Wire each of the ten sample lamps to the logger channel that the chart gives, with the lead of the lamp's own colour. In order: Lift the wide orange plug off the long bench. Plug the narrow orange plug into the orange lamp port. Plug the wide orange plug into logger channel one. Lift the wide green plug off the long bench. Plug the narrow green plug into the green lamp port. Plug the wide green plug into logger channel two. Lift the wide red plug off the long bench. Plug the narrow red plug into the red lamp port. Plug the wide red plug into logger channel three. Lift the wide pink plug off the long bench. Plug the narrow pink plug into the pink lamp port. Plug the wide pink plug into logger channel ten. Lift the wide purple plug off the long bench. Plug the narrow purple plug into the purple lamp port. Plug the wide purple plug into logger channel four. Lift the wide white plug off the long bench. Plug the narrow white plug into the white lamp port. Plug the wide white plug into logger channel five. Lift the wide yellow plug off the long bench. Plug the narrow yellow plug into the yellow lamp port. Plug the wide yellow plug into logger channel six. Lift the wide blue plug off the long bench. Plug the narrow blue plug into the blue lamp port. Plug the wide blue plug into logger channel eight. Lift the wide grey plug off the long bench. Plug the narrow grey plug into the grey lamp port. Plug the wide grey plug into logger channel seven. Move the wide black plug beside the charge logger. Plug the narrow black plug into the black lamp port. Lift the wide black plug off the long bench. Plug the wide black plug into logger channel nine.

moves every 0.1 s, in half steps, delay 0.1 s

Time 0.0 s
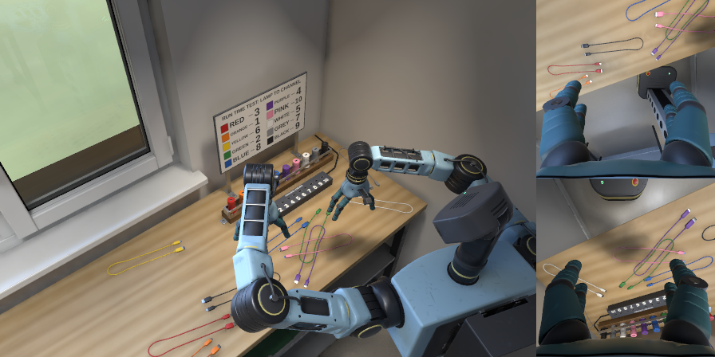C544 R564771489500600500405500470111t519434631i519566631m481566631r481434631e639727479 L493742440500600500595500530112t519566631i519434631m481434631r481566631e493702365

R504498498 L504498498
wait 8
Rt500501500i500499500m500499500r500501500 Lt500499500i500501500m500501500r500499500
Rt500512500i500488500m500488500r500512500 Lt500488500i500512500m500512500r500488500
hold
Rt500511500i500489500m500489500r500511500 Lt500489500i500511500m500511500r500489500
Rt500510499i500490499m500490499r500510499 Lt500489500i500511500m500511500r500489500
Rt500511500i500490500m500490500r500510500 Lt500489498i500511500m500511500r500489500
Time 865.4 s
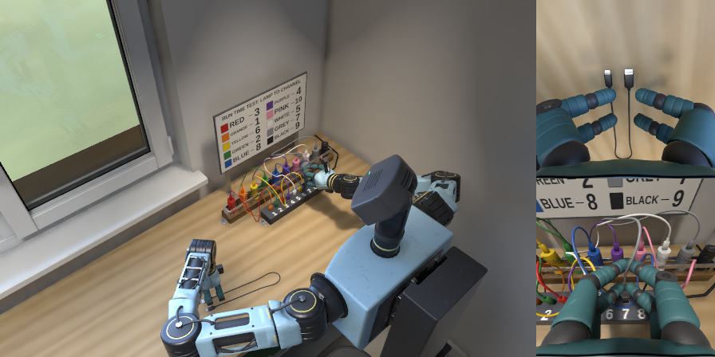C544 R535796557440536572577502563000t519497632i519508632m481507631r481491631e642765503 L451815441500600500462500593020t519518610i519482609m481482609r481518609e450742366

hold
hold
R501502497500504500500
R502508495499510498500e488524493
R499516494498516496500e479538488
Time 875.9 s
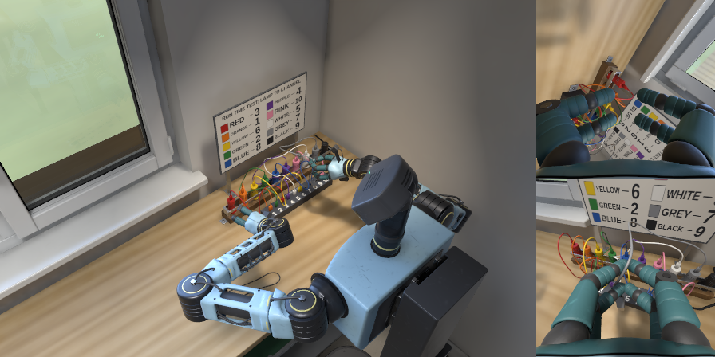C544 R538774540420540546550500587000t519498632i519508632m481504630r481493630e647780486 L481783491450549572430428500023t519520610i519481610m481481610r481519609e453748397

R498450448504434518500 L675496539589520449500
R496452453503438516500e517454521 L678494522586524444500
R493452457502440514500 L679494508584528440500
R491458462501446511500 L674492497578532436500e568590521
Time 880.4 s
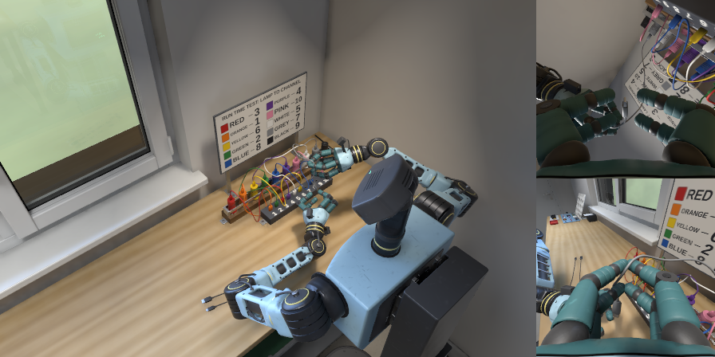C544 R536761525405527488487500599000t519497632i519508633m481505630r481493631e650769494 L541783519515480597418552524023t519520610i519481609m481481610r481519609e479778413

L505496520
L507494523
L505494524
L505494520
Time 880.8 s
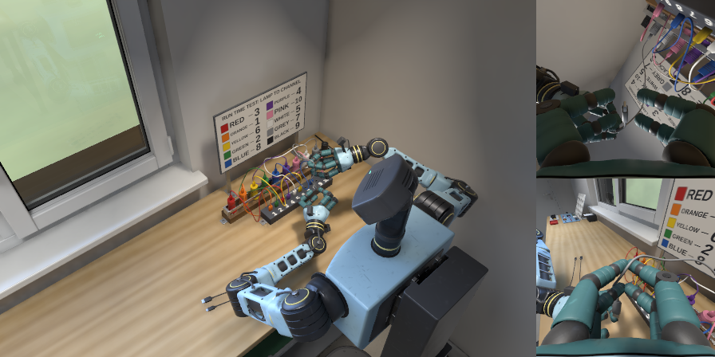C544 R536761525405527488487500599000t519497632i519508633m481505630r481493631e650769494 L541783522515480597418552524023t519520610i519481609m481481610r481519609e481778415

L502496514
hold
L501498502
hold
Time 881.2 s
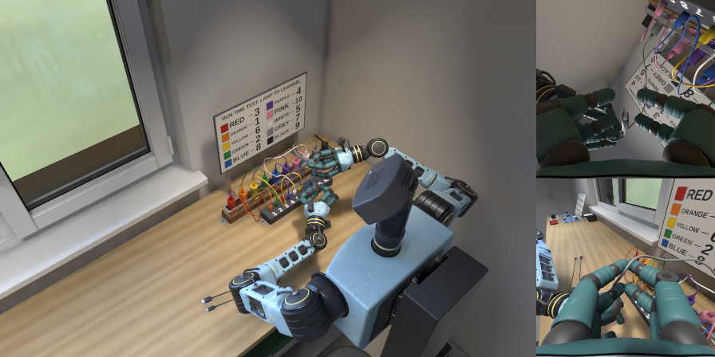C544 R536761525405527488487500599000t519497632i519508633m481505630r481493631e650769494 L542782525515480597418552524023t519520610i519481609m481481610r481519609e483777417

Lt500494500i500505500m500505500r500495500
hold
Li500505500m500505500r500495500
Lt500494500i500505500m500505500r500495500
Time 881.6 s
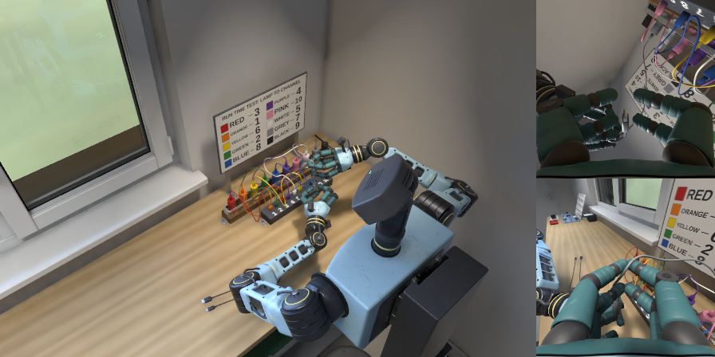C544 R536761525405527488487500599000t519497632i519508633m481505630r481493631e650769494 L542782526515480597418552524015t519515610i519484609m481484610r481516609e483777417

Lt500494500i500505500m500505500r500495500
Li500505500m500505500r500495500
Lt500494500i500505500m500505500r500495500
Lt500495500i500505500m500500499r500500499
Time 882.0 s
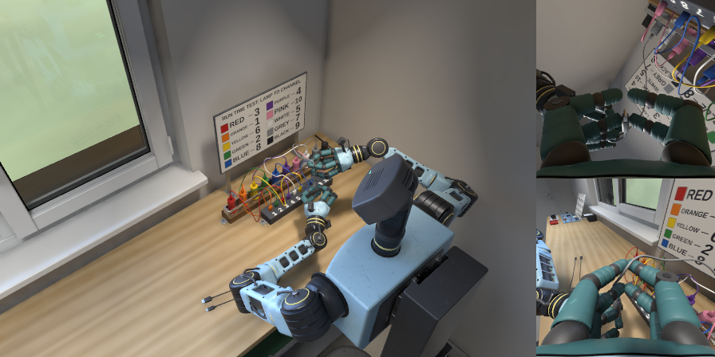C544 R536761525405527488487500599000t519497632i519508633m481505630r481493631e650769494 L542782525515480597418552524004t519509610i519490609m481489610r481511610e483777417

Lt500496499i500505499m500500499r500500499
Lt500499499i500501499m500503498r500497498
Lt500500498i500501498m500505498r500496498
Li500501498
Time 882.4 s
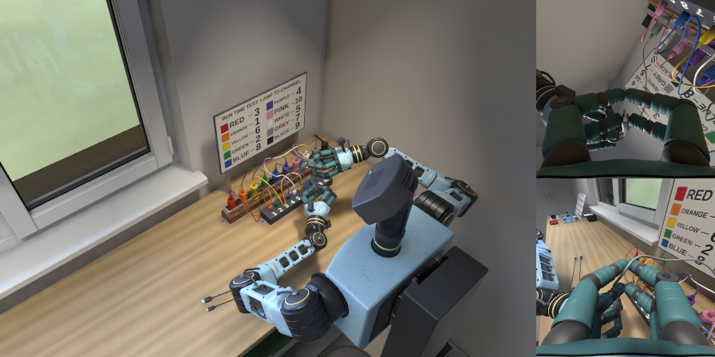C544 R536761525405527488487500599000t519497632i519508633m481505630r481493631e650769494 L542782525515480597418552524000t519506610i519492610m481489609r481511609e483777417

hold
hold
Re490514498
Re473540490
Re454566482
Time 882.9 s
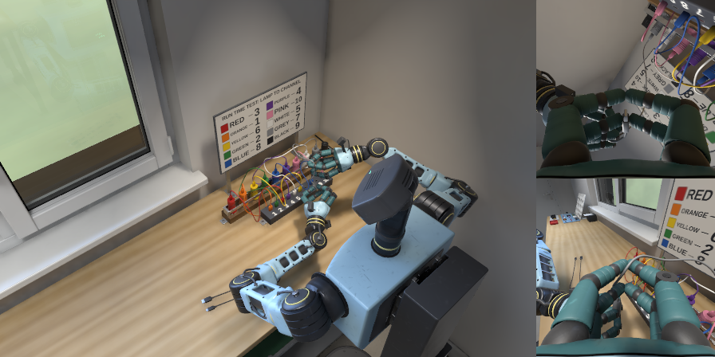C544 R536761525405527488487500599000t519497632i519508633m481505630r481493631e650769494 L542782525515480597418552524000t519506608i519493608m481490610r481511609e483777417

Re437580474
Re426582471
Re419576470
Rr500508497e436556477
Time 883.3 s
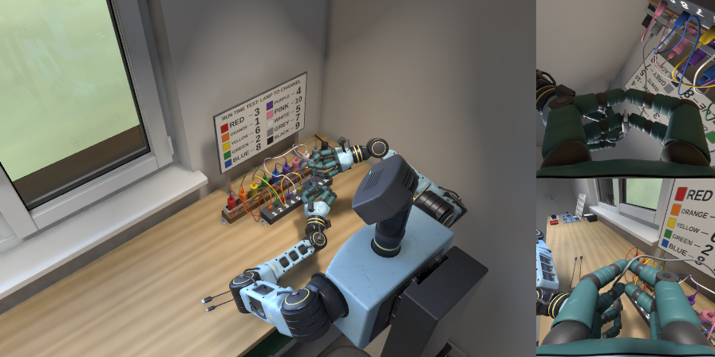C544 R536761525405527488487500599000t519497632i519508633m481505630r481493631e642780490 L542782526515480597418552524000t519506608i519493608m481490610r481511609e483777417

Rt500509496i500485494m500492497r500510496
Rt500510495i500484493m500491496r500511495
Rt500507497i500488495m500495498r500507497
hold
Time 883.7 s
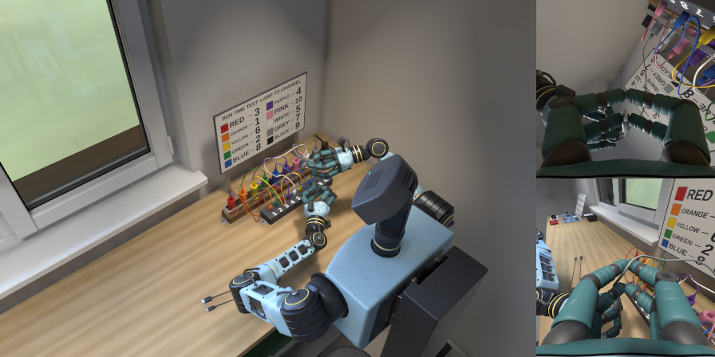C544 R536761525405527488487500599000t519497632i519508633m481505630r481493631e634787487 L542782525515480597418552524000t519506608i519493608m481490610r481511609e483777417

hold
Ri500489495r500506497
Rt500500498i500496497m500501499r500500499
Rt500487499i500508498m500512500r500490500
Rt500480499i500515498m500518501r500484500
Ri500515499
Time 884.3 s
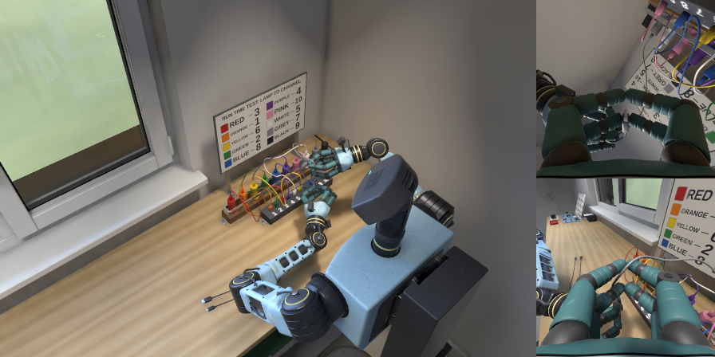C544 R536761525405527488487500599003t519491631i519510631m481510630r481489631e634787487 L542782525515480597418552524000t519506608i519493608m481490610r481511609e483777417

hold
Ri500507500r500493500
Ri500503500r500495500
R501498497r500495501
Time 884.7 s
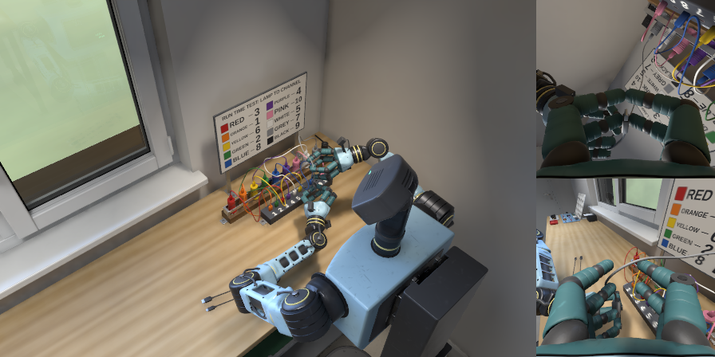C544 R536761525405527488487500599030t519477631i519523631m481523631r481478631e634787487 L542782525515480597418552524000t519506608i519493608m481490610r481511609e483777417

R505496497i500500501
R515492499
R527488501
R538484502
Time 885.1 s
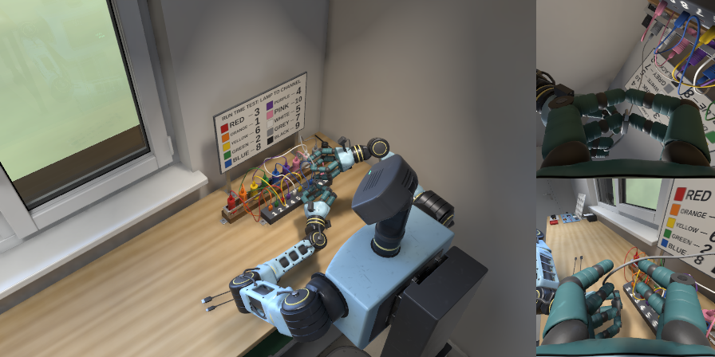C544 R537760526405527488487500599031t519477631i519524631m481523631r481475631e635787487 L542782525515480597418552524000t519506608i519493608m481490610r481511609e483777417

R545482501501502497500r500499500
R546480498501506493500
R537482489502514481500r500502500
R525484477504524467500
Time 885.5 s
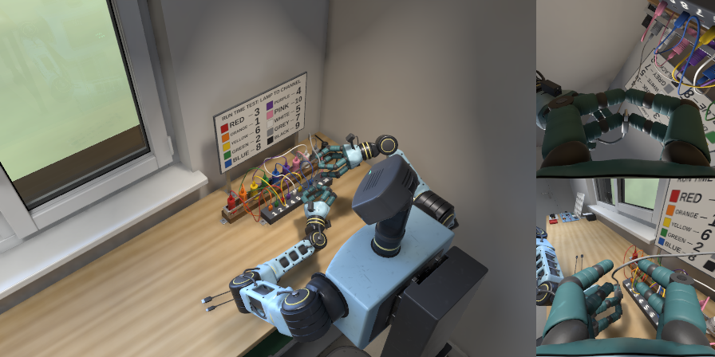C544 R544758526405529490489500599031t519477631i519524632m481523631r481474631e638786486 L542782525515480597418552524000t519506608i519493608m481490610r481511609e483777417

R511488468506534453500
R501490460508540443500
R496494458509544440500i500500499
R491500462509542445500e513380584
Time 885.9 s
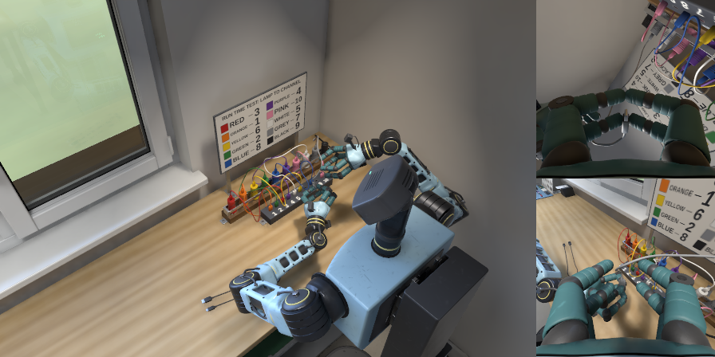C544 R546757522415552507506497600031t519477631i519524632m481523631r481476631e645778490 L542782525515480597418552524000t519506608i519493608m481490610r481511609e483777417

R488510475508534456500e496400571
R481520487506524471500
R475528499503514483500
R470530503
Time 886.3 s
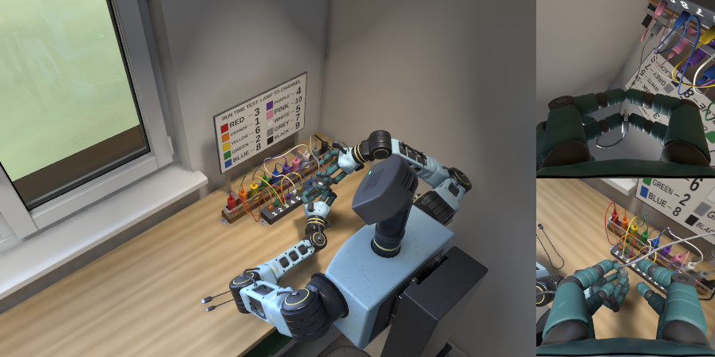C544 R544759519432570523523490597031t519477631i519524631m481523631r481476631e646762502 L542782525515480597418552524000t519506608i519493608m481490610r481511609e483777417

R474526506
R479520503
hold
hold
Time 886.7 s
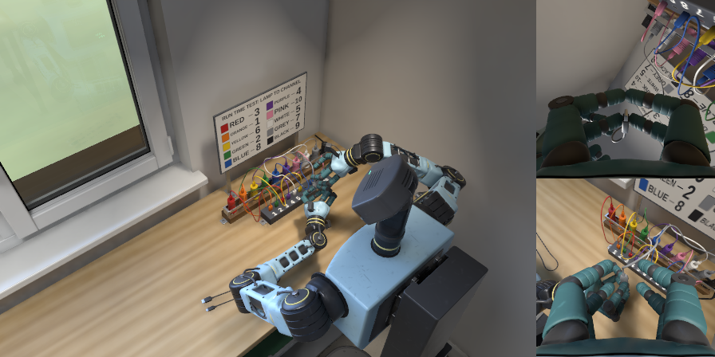C544 R540763520434571524524489596031t519477631i519524631m481523631r481476631e642762504 L542782526515480597418552524000t519506608i519493608m481490610r481511609e483777417

hold
hold
hold
hold
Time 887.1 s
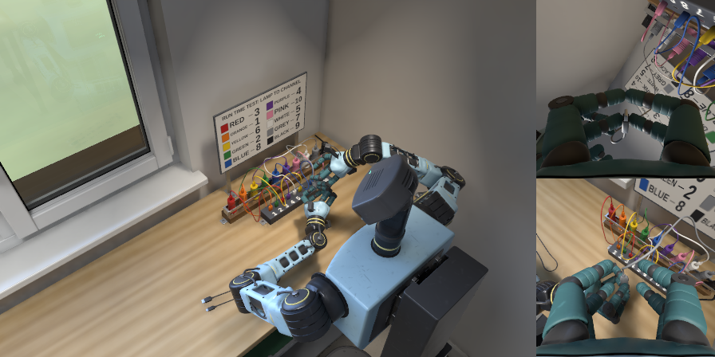C544 R540764520434571524524489596031t519477631i519524631m481523631r481476631e642762504 L542782525515480597418552524000t519506608i519493608m481490610r481511609e483777417

hold
hold
hold
hold
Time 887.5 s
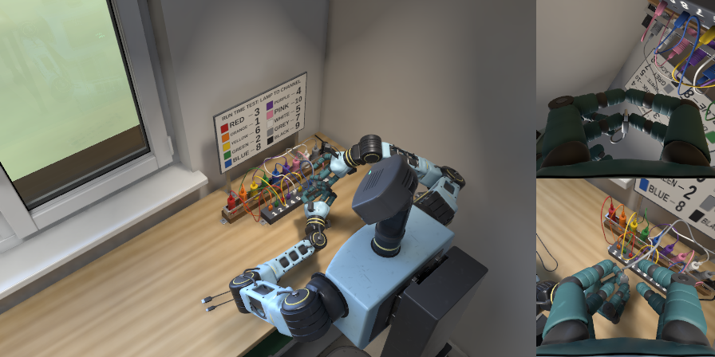C544 R539764520434571524524489596031t519477631i519524631m481523631r481476631e642762504 L542782525515480597418552524000t519506608i519493608m481490610r481511609e483777417

hold
hold
R495504498501498502500
R490508498504494503500
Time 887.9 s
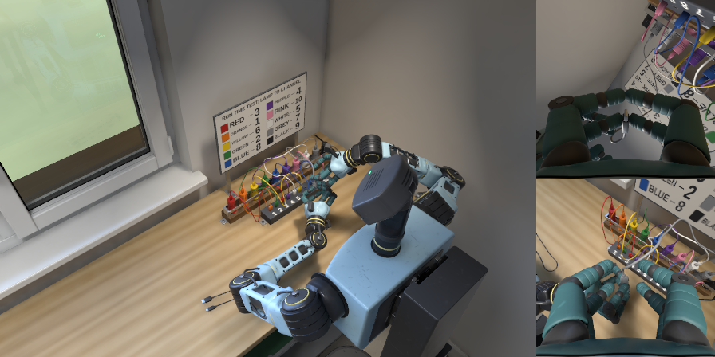C544 R539764520434571524524489596031t519477631i519524631m481523631r481476631e642762504 L542782525515480597418552524000t519506608i519493608m481490610r481511609e483777417

R482518500504490505500
R476524500505488506500
R472528502505488506500
R474526501
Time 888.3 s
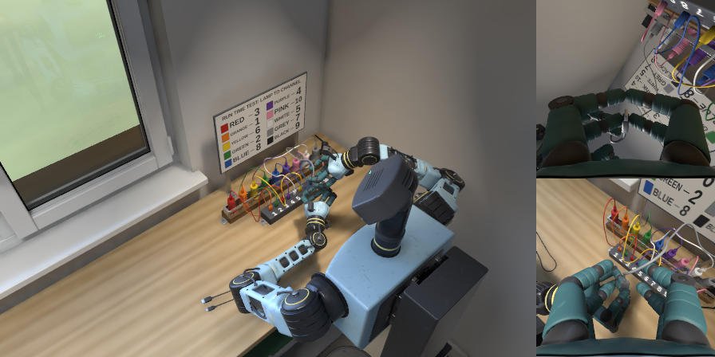C544 R537767520431569522520488597031t519477631i519524631m481523631r481476631e642764504 L542782525515480597418552524000t519506608i519493608m481490610r481511609e483777417

R480520500
R487512500
hold
hold
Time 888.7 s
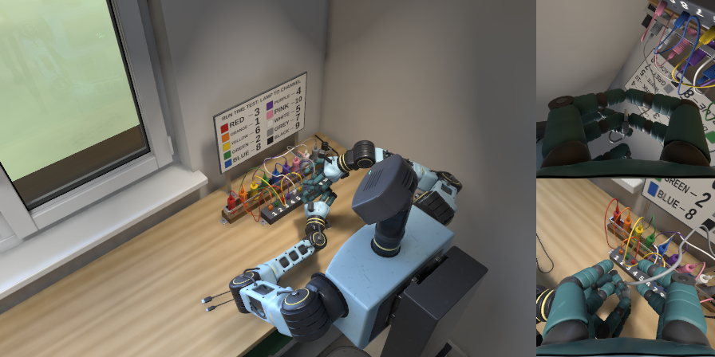C544 R533770521430568521517487598031t519477631i519524631m481523631r481476631e640766503 L542782525515480597418552524000t519506608i519493608m481490610r481511609e483777417

hold
R498498496501500502500
R496498495t500505500i500496500m500495500r500506500
hold
Rt500505500i500496500m500495500r500506500
Rt500505500i500496500m500495500r500506500
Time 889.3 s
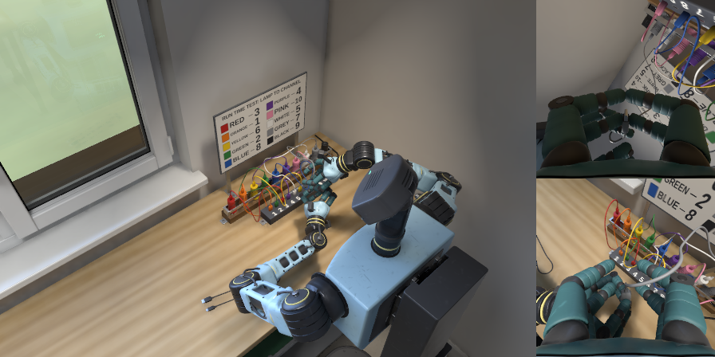C544 R533770521429567521517487598025t519480631i519522631m481520631r481479631e640767503 L542782525515480597418552524000t519506608i519493608m481490610r481511609e483777417

Rt500505500i500496500m500495500r500506500
Rt500505500i500496500m500495500r500506500
Rt500505500i500496501m500495500r500506500
R499498498t500505500i500496501m500495500r500506500
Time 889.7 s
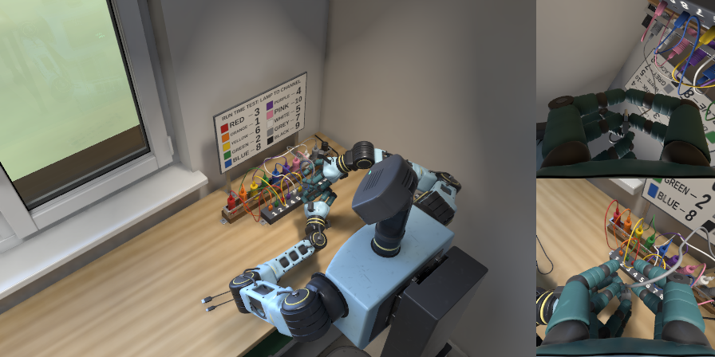C544 R533770521429567521517487598015t519486631i519517631m481515631r481486631e640767503 L542782525515480597418552524000t519506608i519493608m481490610r481511609e483777417

Rt500505500i500496500m500495500r500506500
Rt500505500i500494500m500495500r500506500
Rt500505500i500494500m500495500r500506500
Rt500505500i500495500m500499500r500501500
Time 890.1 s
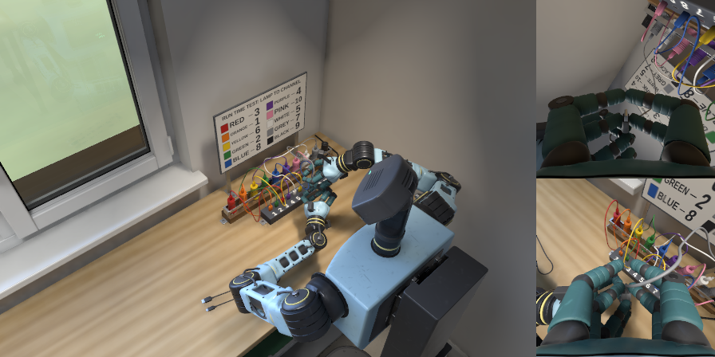C544 R533770521429567521517487598005t519491631i519513631m481510631r481492632e640767503 L542782525515480597418552524000t519506608i519493608m481490610r481511609e483777417

Rt500505500i500494500r500501499
Rt500505500i500494500
Rt500505500i500494500m500499499
Ri500492499
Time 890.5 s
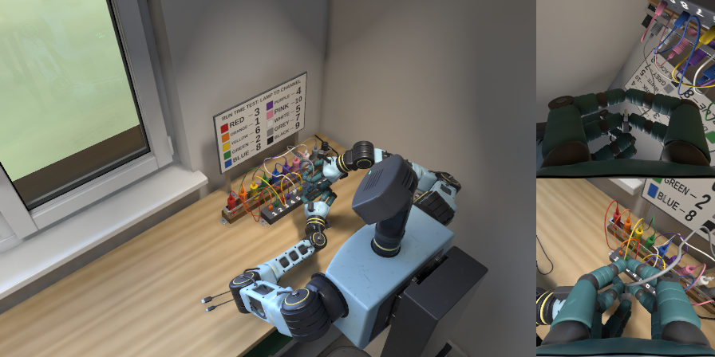C544 R533770521429567521517487598000t519496632i519509632m481510632r481492632e640767503 L542782525515480597418552524000t519506608i519493608m481490610r481511609e483777417

Rt500504498i500494497m500496498r500504498
Rt500508496i500488494m500490496r500510496
Rt500512494i500482491m500484494r500516493
Rt500514493i500479489m500481492r500519491
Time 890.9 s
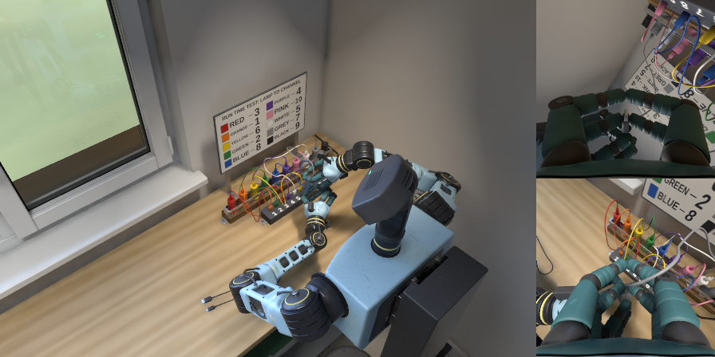C544 R533770521429567521517487598000t519496632i519508633m481509631r481492631e640767503 L542782525515480597418552524000t519506608i519493608m481490610r481511609e483777417

Rr500518491
hold
hold
hold
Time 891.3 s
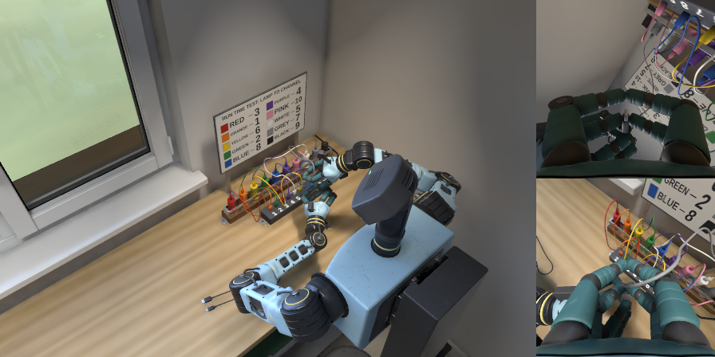C544 R533770521429567521517487598000t519497632i519508633m481508631r481493631e639767503 L542782525515480597418552524000t519506608i519493608m481490610r481511609e483777417

hold
hold
hold
hold
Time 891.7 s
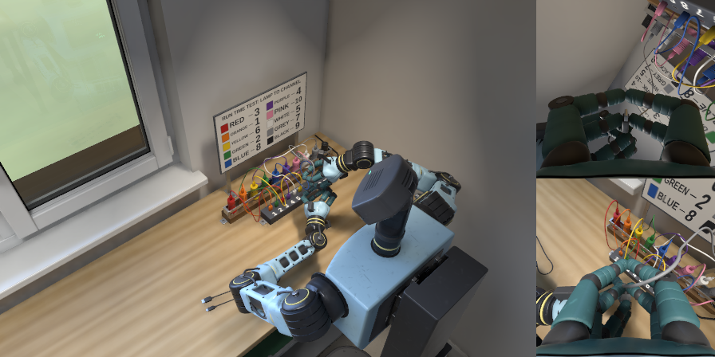C544 R533770521429567521517487598000t519497632i519508633m481508631r481493631e639767503 L542782525515480597418552524000t519506608i519493608m481490610r481511609e483777417

hold
hold
hold
hold
Rm500483491
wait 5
Rt500512493
Rt500506496i500487493m500490495r500511495
Rt500495498i500499497m500500498r500499498
Rt500488500i500507499m500507500r500492500
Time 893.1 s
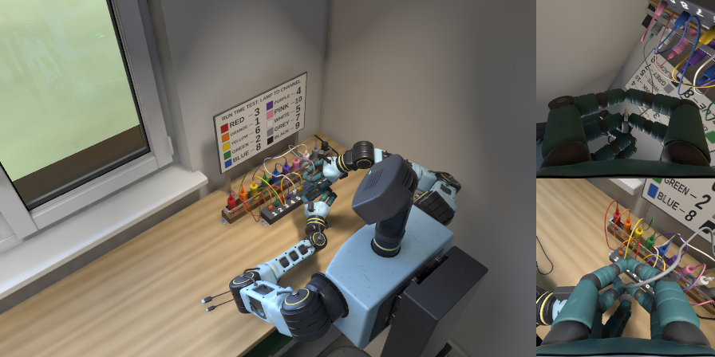C544 R533770521429567521517487598000t519497632i519508632m481508631r481493631e639767503 L542782525515480597418552524000t519506608i519493608m481490610r481511609e483777417

Rt500489500m500507500r500491500
Rm500507500r500492500
Rm500503500r500496500
Rr500499500
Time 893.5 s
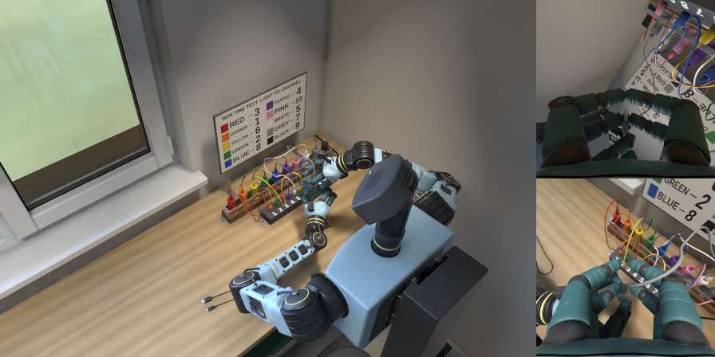C544 R533770521429567521517487598011t519486631i519513631m481514631r481485631e640767503 L542782525515480597418552524000t519506608i519493608m481490610r481511609e483777417

hold
R503498496r500501500
Rt500506500i500494500m500495500r500505500
hold
Ri500494500r500505500
Rt500506500i500494500m500495500r500505500
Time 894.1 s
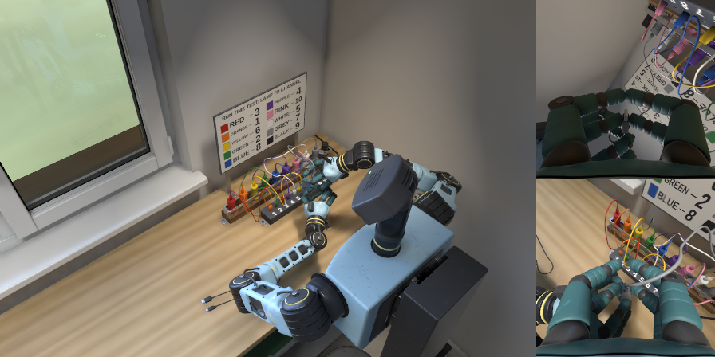C544 R533770521429567521517487598006t519489631i519511632m481513631r481487631e640767503 L542782525515480597418552524000t519506608i519493608m481490610r481511609e483777417

Rt500506500i500494500m500495500r500505500
Rt500506500i500494500m500495500r500505500
Rt500506500i500493500m500500499r500501500
Rt500504498i500494497m500496498r500505498
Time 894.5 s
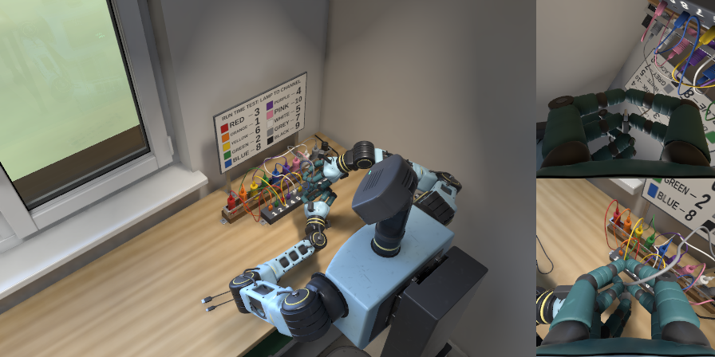C544 R533770521429567521517487598000t519494632i519507632m481509632r481491632e640767503 L542782525515480597418552524000t519506608i519493608m481490610r481511609e483777417

Rt500508496i500487494m500489495r500511495
Rt500512493i500481490m500483493r500517492
Rt500514493i500479489m500481491r500519491
hold
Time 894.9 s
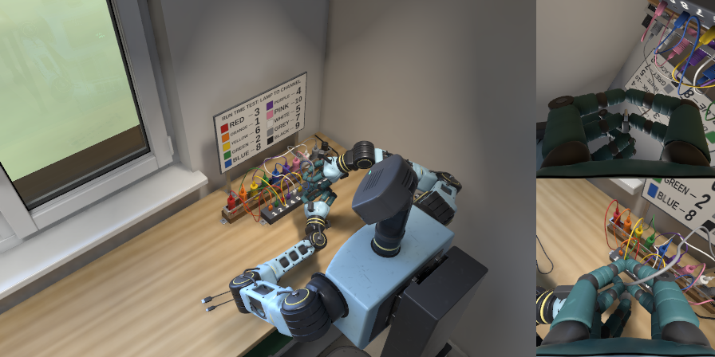C544 R533770521429567521517487598000t519495632i519506633m481509631r481492631e640767503 L542782525515480597418552524000t519506608i519493608m481490610r481511609e483777417

hold
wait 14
Lt500502500i500499500m500501498r500499499
Lt500507501i500494501m500496499r500503500
Lt500511501i500490501m500493499r500507500
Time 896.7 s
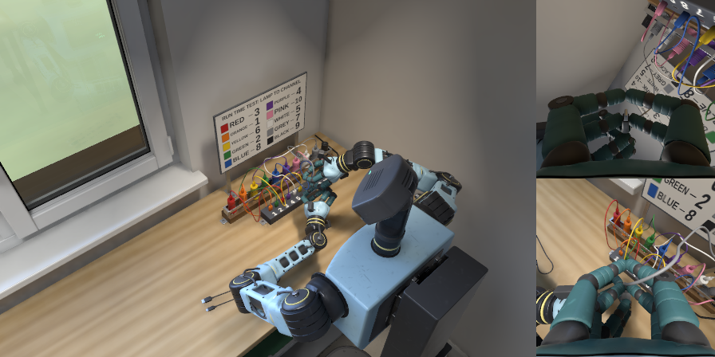C544 R533770521429567521517487598000t519496631i519506632m481508631r481492631e640767503 L542782525515480597418552524000t519507608i519492608m481490610r481511609e483777417

Lm500492500r500507500
Lt500506500m500494500
Li500497500m500497500
hold
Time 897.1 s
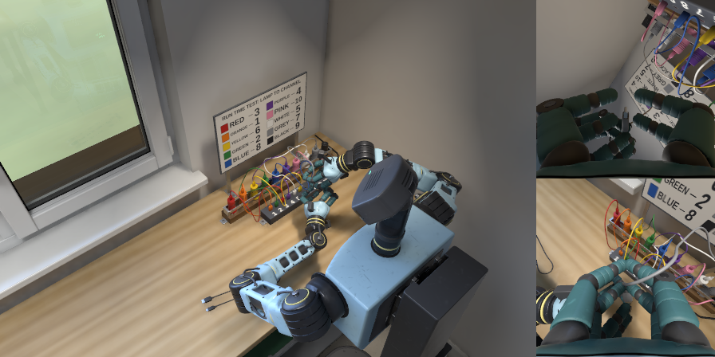C544 R533770521429567521517487598000t519496631i519506632m481508631r481492631e640767503 L542782525515480597418552524019t519518609i519483609m481482609r481518610e483777417

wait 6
L499500489
L496502478
L493508457
L491510440e470506465
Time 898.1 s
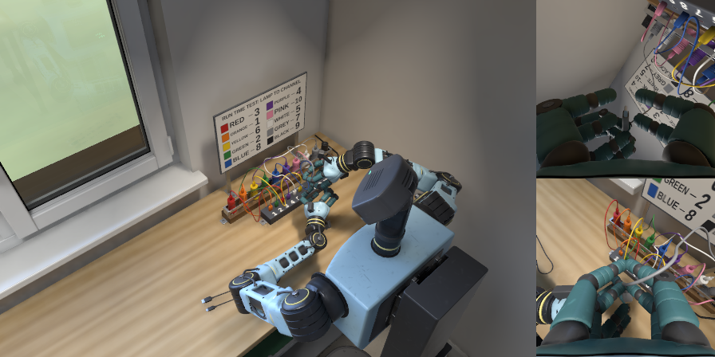C544 R533770521429567521517487598000t519496631i519506632m481508631r481492631e640767503 L542782525515480597418552524020t519518609i519482609m481482609r481518610e482777416

L489514426e467506458
R499500498 L490514423
R488500508498502501500 L491512434
R474504524496506502500 L492508451
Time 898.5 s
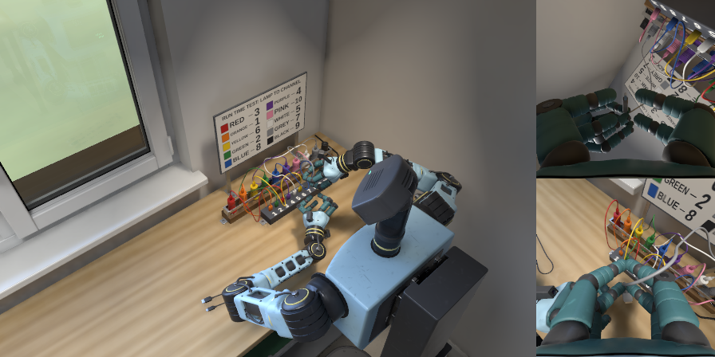C544 R533770521429567521517487598000t519496631i519506632m481508631r481492631e640767503 L540784515515480597418552524020t519518609i519482609m481482609r481518610e477778410

R446506550493512503500 L481506469498492505500
R421512575488518503500 L464506484494482512500
R400514594486524504500 L430510487485466525500
R398514603487530506500 L397512484478450537500e476488478
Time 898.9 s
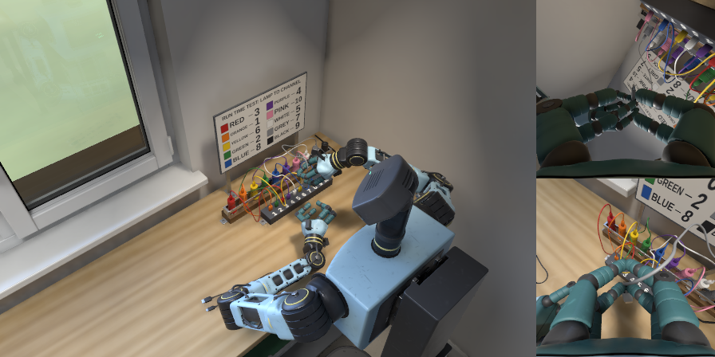C544 R527771528429567522522491597000t519496631i519506632m481508631r481493631e632770505 L538786509513481597416551520020t519518609i519482609m481482609r481518610e474779406

R426508606491540509500 L373516476466442549500e467480478
R466502605496554511500 L361516468458438555500e465472481
R515494601503566516500 L359516458447440556500e462468480
R552492591512574521500 L359516450438444556500e462462480
